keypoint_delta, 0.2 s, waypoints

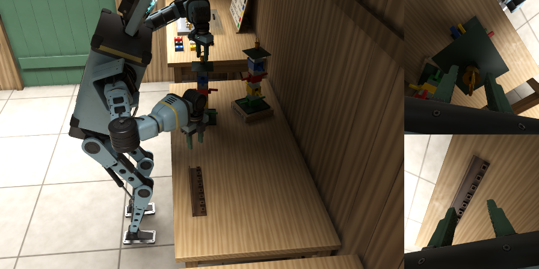R -40 997 1231, -1 100 0, 72 0 70, 48. L -9 847 1707, 0 100 0, -66 0 75, 42. Base. Camera 1968, -1 61 79, 100 1 0

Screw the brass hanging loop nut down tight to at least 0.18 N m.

R500500500 L500499500491500490509500510 B500500500
